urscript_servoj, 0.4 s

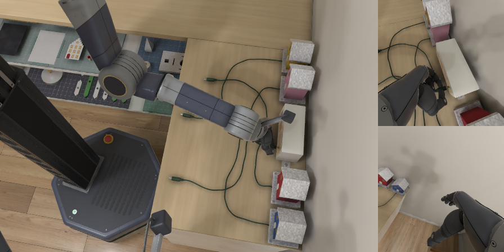R joints 43 50 -41 100 32 -98 15, 541 -271 332, 0 0 -100, 100 0 0, 96, tips 15 -12 123, 21 106 124, 4 106 125, -13 107 122, -28 104 102. L joints -30 35 34 49 -40 -64 126, 616 150 31, 52 -29 -80, 17 -88 44, 1, tips 17 -34 106, 19 -55 109, 6 -44 64, -10 -43 57, -21 -42 52. Torso joints 728. Base. Camera 521 -224 971, -15 36 -92, 94 33 -3
servoj([0.7446, 0.8751, -0.7159, 1.7536, 0.5591, -1.7066, 0.2531]) # right
rq_move(0) # right
set_thumb([0.015, -0.012, 0.123]) # right
set_index([0.021, 0.106, 0.124]) # right
set_middle([0.004, 0.106, 0.125]) # right
set_ring([-0.013, 0.107, 0.122]) # right
set_little([-0.028, 0.104, 0.102]) # right
servoj([-0.5163, 0.6181, 0.5943, 0.8587, -0.6978, -1.1142, 2.1980]) # left
rq_move(254) # left
set_thumb([0.017, -0.034, 0.106]) # left
set_index([0.019, -0.055, 0.109]) # left
set_middle([0.006, -0.044, 0.064]) # left
set_ring([-0.010, -0.043, 0.057]) # left
set_little([-0.021, -0.042, 0.052]) # left
set_torso([0.728])
set_base([0.000, 0.000, 0.0000])

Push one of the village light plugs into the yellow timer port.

servoj([0.7434, 0.8759, -0.7162, 1.7495, 0.5588, -1.7045, 0.2526]) # right
servoj([-0.4977, 0.6355, 0.5870, 0.8337, -0.6996, -1.0903, 2.1774]) # left
set_thumb([0.021, -0.058, 0.091]) # left
set_index([0.024, -0.033, 0.091]) # left
set_middle([0.006, -0.045, 0.063]) # left
set_little([-0.021, -0.041, 0.052]) # left
